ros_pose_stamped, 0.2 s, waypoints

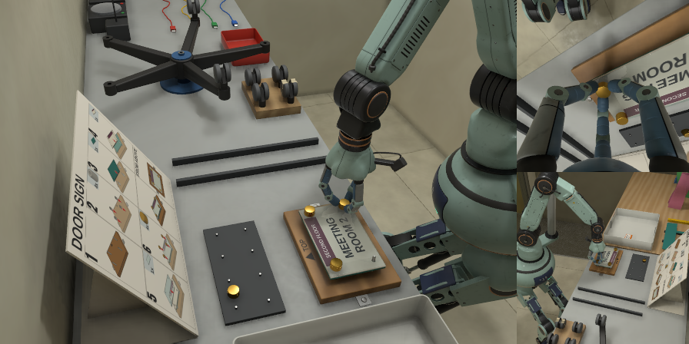R 279 231 60, -1 -1 -100, 54 84 -1, 17, tips 0 -16 146, 15 8 146, -14 8 146. Base. Camera 330 965 724, 14 -76 -64, -98 -18 1
pose: {position: {x: 0.2793, y: 0.2306, z: 0.0604}, orientation: {x: -0.279, y: -0.960, z: 0.004, w: 0.002}}
gripper: {position: 0.0169}
thumb: {thumb_x: 0.0000, thumb_y: -0.0161, thumb_z: 0.1460}
index: {index_x: 0.0155, index_y: 0.0079, index_z: 0.1458}
middle: {middle_x: -0.0137, middle_y: 0.0081, middle_z: 0.1459}
base: {forward: 0.0000, left: 0.0000, turn_left: 0.000}

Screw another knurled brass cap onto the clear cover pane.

pose: {position: {x: 0.2797, y: 0.2299, z: 0.0603}, orientation: {x: -0.514, y: -0.858, z: 0.003, w: 0.003}}
gripper: {position: 0.0024}
thumb: {thumb_x: 0.0000, thumb_y: -0.0081, thumb_z: 0.1424}
index: {index_x: 0.0039, index_y: 0.0038, index_z: 0.1405}
middle: {middle_x: -0.0040, middle_y: 0.0014, middle_z: 0.1403}
base: {forward: -0.0002, left: 0.0001, turn_left: 0.000}
